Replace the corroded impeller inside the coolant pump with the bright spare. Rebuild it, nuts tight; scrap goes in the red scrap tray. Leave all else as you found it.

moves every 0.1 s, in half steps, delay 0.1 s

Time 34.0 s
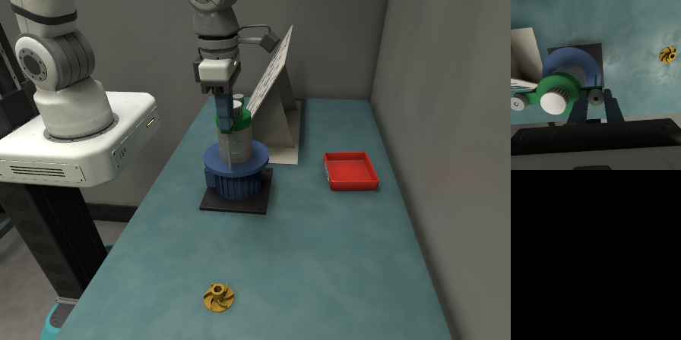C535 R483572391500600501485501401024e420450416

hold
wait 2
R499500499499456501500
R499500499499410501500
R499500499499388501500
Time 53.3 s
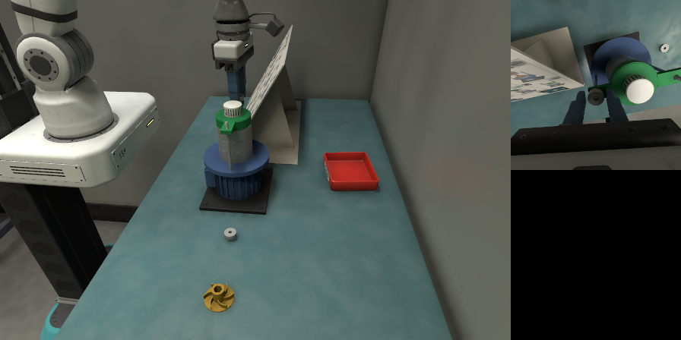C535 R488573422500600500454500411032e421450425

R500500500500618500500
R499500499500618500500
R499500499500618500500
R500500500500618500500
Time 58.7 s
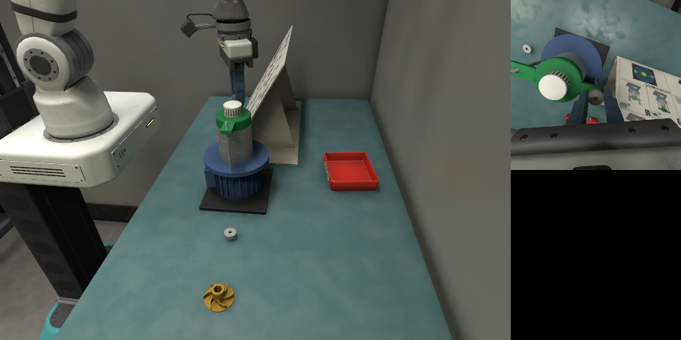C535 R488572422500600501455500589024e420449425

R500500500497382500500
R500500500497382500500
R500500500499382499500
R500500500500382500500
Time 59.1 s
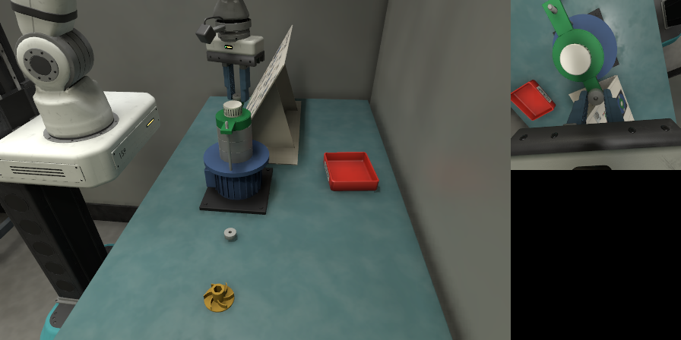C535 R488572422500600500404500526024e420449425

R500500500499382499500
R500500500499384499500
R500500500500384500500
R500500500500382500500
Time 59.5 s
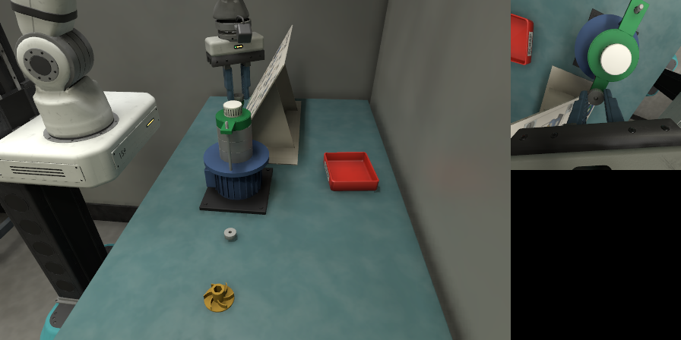C535 R488572422500600500415500447024e420449425

R500500500500382500500
R500500500500390500510
R500500500500428500507
hold
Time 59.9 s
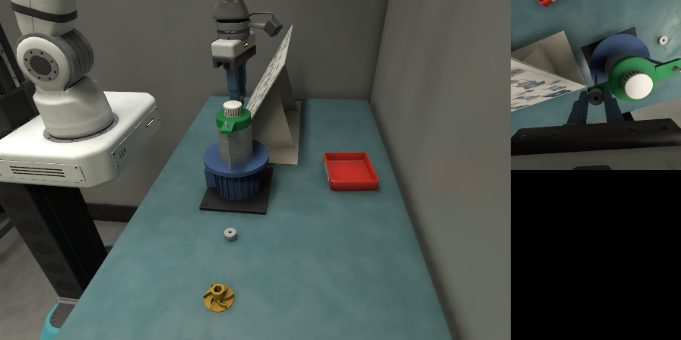C535 R488572422500600500471500404032e420449425

hold
R499500499500500500500
hold
R500500500
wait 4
R500500500500546500500
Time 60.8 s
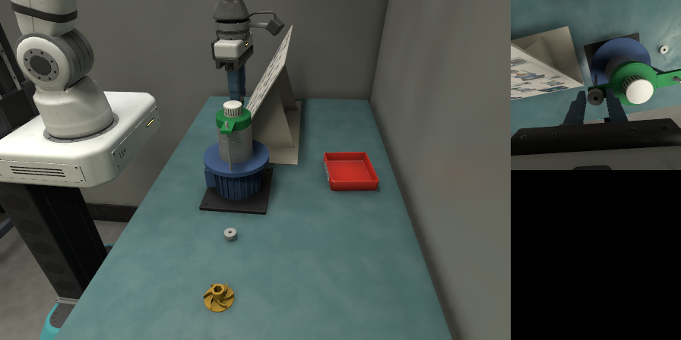C535 R488572422500600500473500404031e420449425

R500500500500592500500
R500500500500616500500
R500500500500618500500
R500500500500618500500
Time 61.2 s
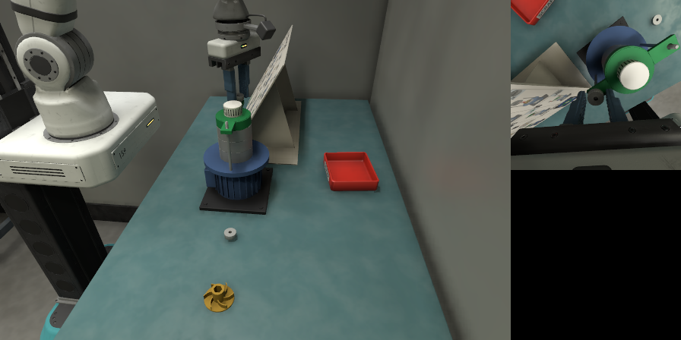C535 R488573422500600500422500437031e420450425

R500498500500618500500
R500498500500618500500
R500500500500618500500
R500500500500616500500
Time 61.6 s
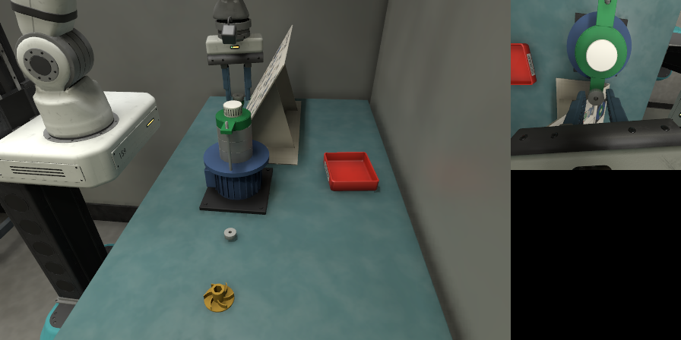C535 R488572422500600500401500515031e420449425

R499500501500616500500
R499500501500618500500
R499500499501618499500
R500500500501618499500
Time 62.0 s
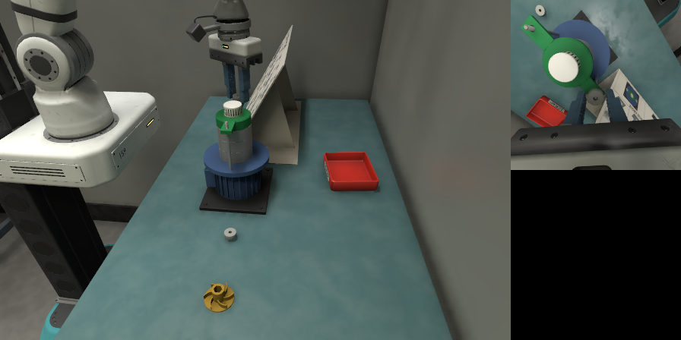C535 R488573422500600500445500583031e420449425

R500498500500618500500
R500500500501618501500
R500500500501616501500
R500500500500616500500
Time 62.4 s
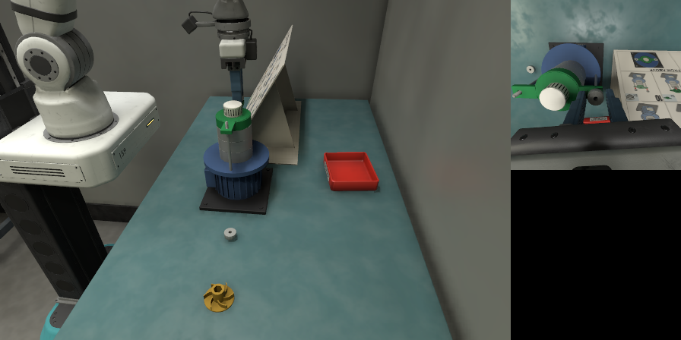C535 R488573422500600500525500597031e420449425

R500500500500618500500
R500500500501618499500
R499500499501618499500
R500498500500618500500
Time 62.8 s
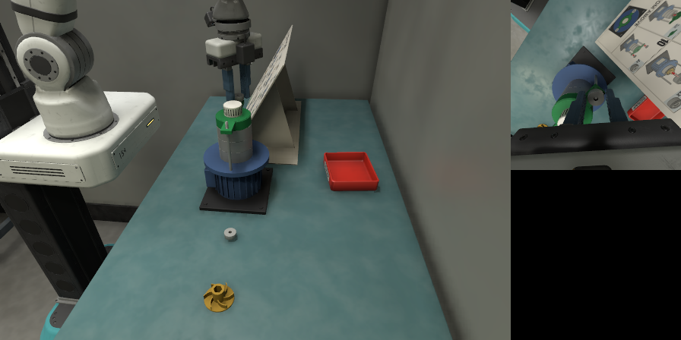C535 R488573422500600500588500547031e420449425

R500498500500618500500
R500500500500618500500
R500500500500616500500
R500500500500616500500
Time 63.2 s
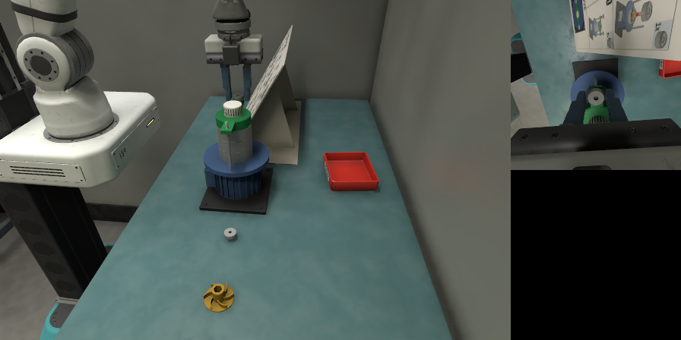C535 R488572422500600500594500466031e420449425

R500500500501618499500
R500500500501618499500
R500500500500610500500
R500500500500572500500
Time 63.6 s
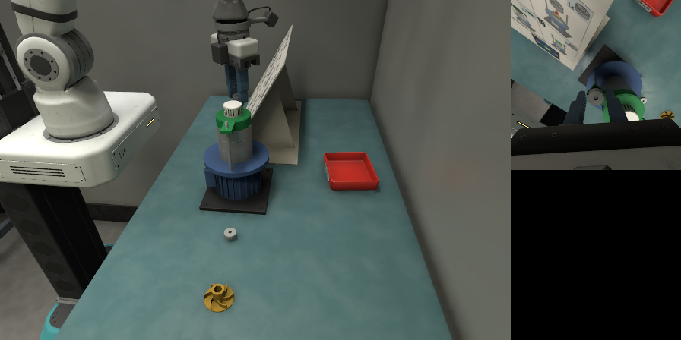C535 R488572422500600500539500408031e420449425

hold
hold
R500500500500500500469
hold
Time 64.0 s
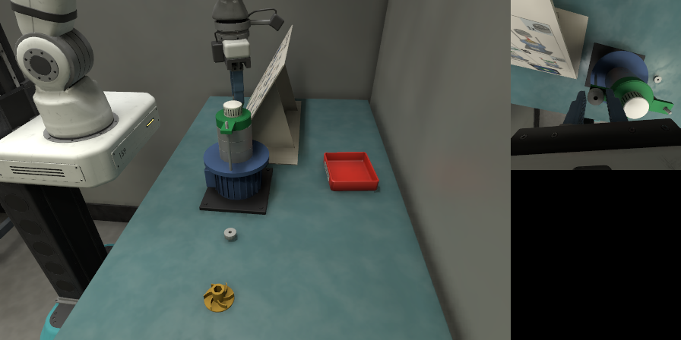C535 R488572422500600500518500402031e420449425

hold
hold
hold
hold
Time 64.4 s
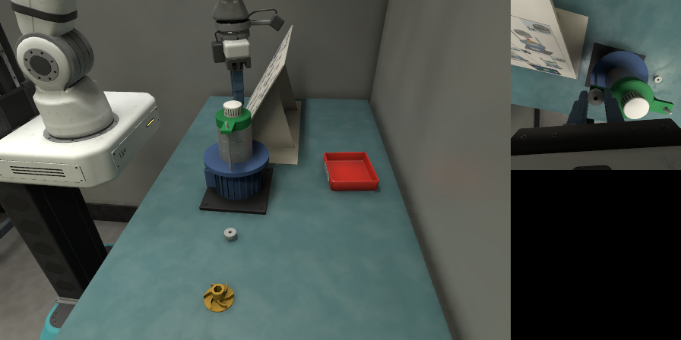C535 R488573422500600500518500402024e420449425

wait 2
R500498500500456500500
R500498500500412500500
R500498500500388500500
R500498500500388500500
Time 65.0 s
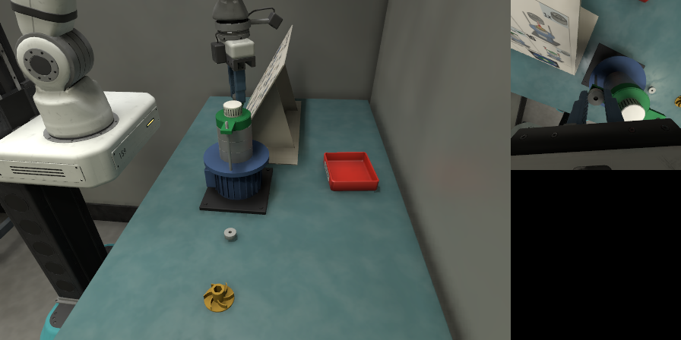C535 R488573422500600500554500416024e420449425

R500498500500388500500
R500498500500388500500
R500498500499388499500
R500498500499388499500
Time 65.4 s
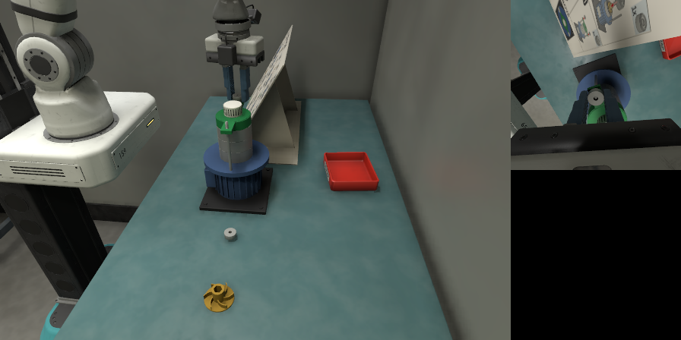C535 R488573422500600501598500480024e420449425

R500498500499388499500
R500498500499388499500
R500498500499388499500
R499498501500388500500
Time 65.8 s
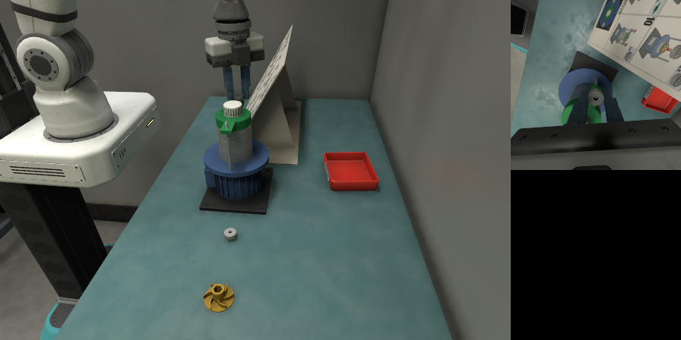C535 R488573422500600500583500556024e420449425

R499498501500388500500
R499498501500388500500
R499498499500388500500
R499498499500388500500
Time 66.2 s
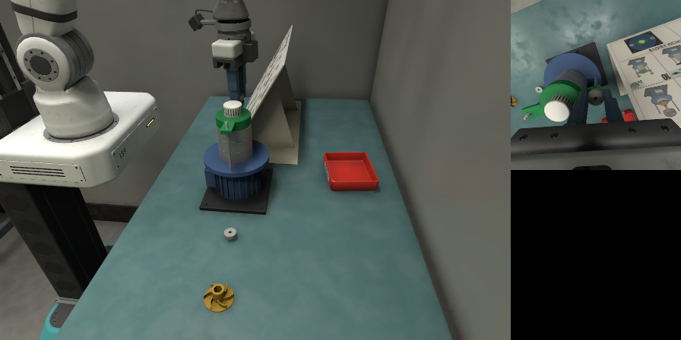C535 R488572422500600500519500598024e420449425

R499498499499388499500
R499498499499388499500
R499498499497386500500
R499498499497388500500
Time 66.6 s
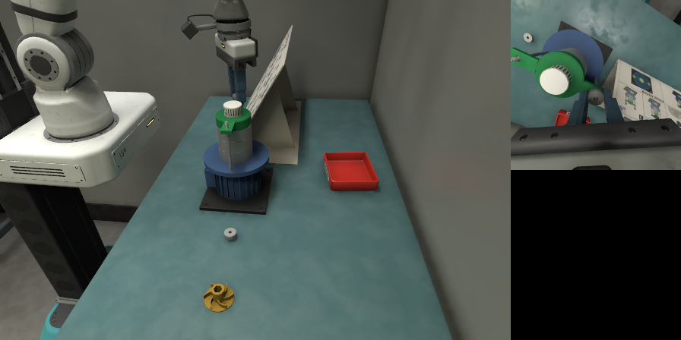C535 R488572422500600501443500582024e420449425

R499498499499388499500
R499498499499388499500
R499498499499388499500
R499496499499388499500
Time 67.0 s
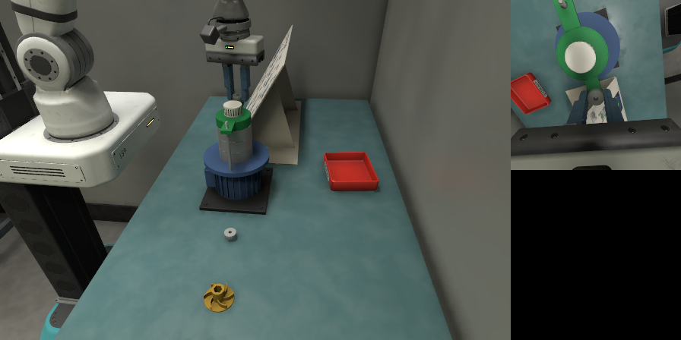C535 R488572422500600501401500517024e420449425

R499496499499388499500
R499494499499386499500
R499494499499386499500
R500492500499394499500
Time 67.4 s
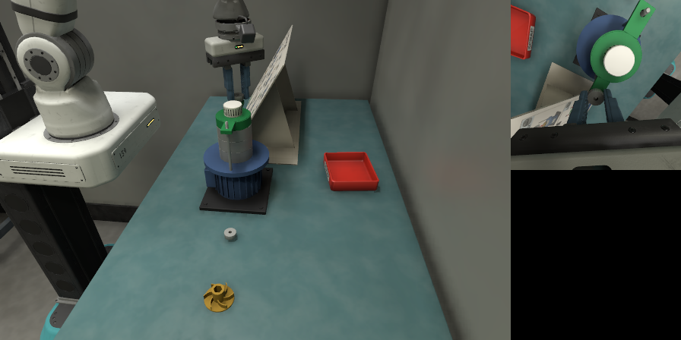C535 R488572422500600500419500441024e420449425

R500494500500432500500
hold
R500500500500496500500
hold
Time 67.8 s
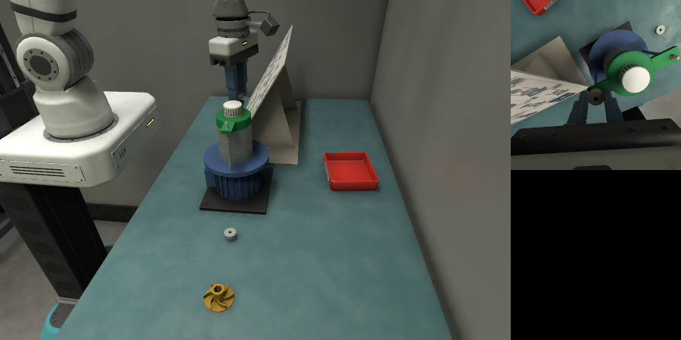C535 R488572422500600500449500414024e420449425

R500496500
R501478499500502500500
R504460493500506500500
R519460474500510500500
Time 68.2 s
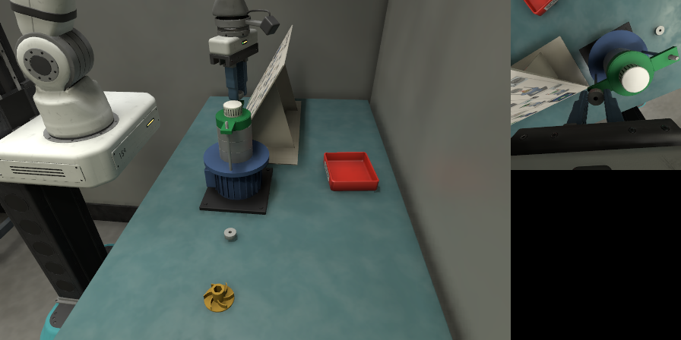C535 R488569421500600500448500414024e417449425

R539474452500512500500
R559496432500514500500
R564514423500514500500
R564532421500514500500
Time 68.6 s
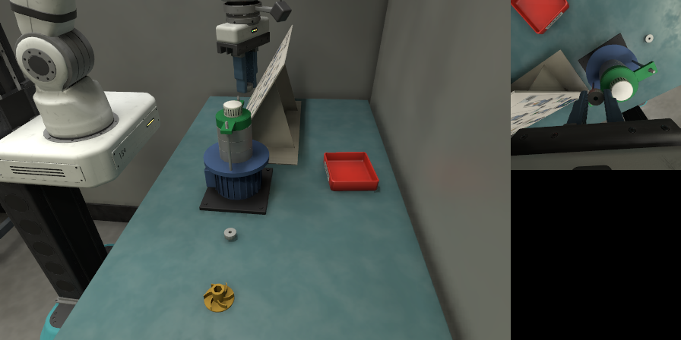C535 R496565411500600501441500419024e425451421

R562546424499514499500
R556560432499514499500
R550570440499514499500
R544584448499514499500
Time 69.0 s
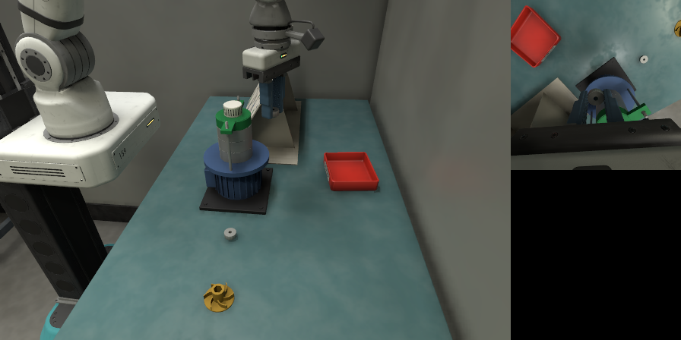C535 R508575396500600501433500426024e441458413

R538592456499516499500
R528600466499514499500
R520602475499514499500
R516606482500514500500
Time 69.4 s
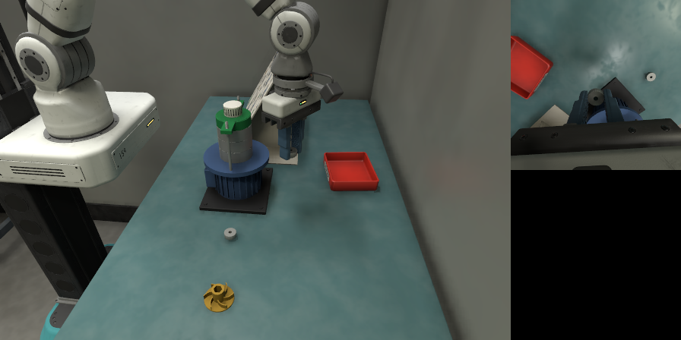C535 R515594387500600500426500433024e456469406

R511606488500516500500
R507600493500514500500
R503588497499514499500
R501566499
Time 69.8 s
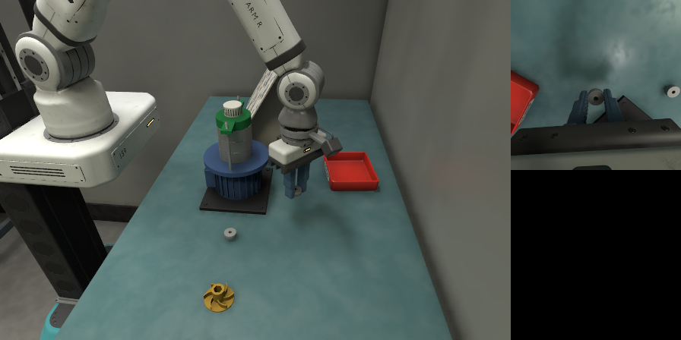C535 R517615385500600500419500441024e467482402

R500544500499504499500
R500520500
hold
R499502501
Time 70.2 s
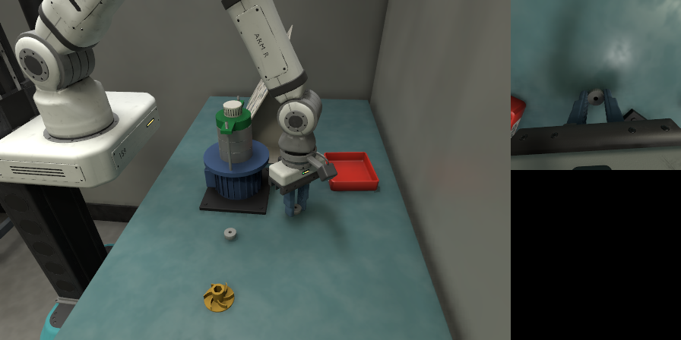C535 R517623385500600500417500444024e470485401

hold
R499502501501500501510
R499502501501500501508
hold
hold
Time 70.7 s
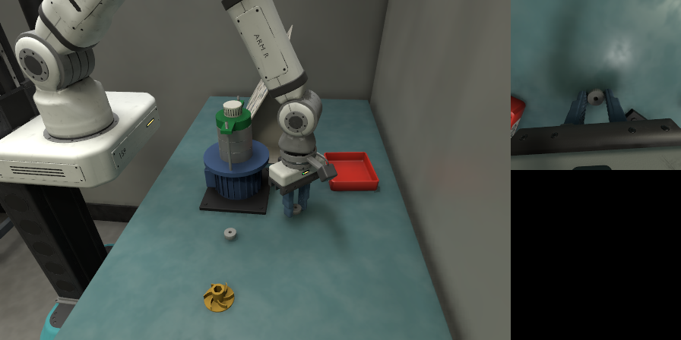C535 R517623385500600500417500444033e470486401

R500494500
R500466500500504500500
R500432500500508500500
R496402502499518499500
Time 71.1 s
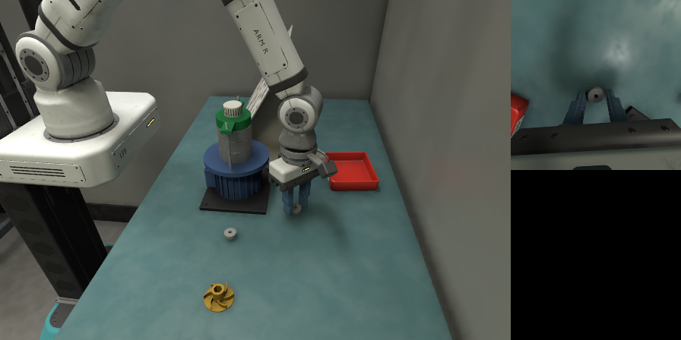C535 R517617385500600500416500446032e467481402

R492388503500524500540
R489382506500528500540
R485382511500530500540
R477386517500530500540
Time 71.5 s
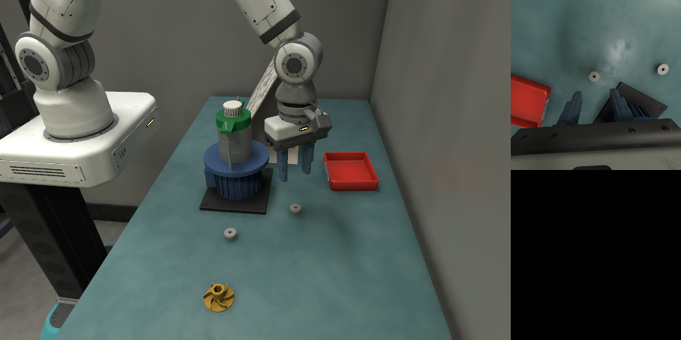C535 R515593386501600500407500463052e453467407

R467388521501530501533
R455396529501528501500
R442406537501528501500
R429424549500530500500
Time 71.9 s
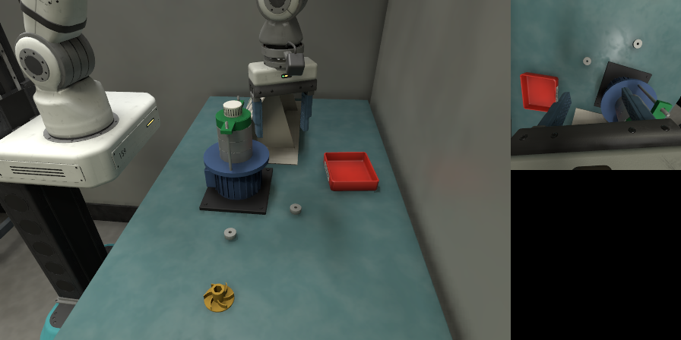C535 R507572392500600500401500483085e436456413

R418442555500530500500
R412476558501528501500
R419508553501528501500
R442544539501526501500
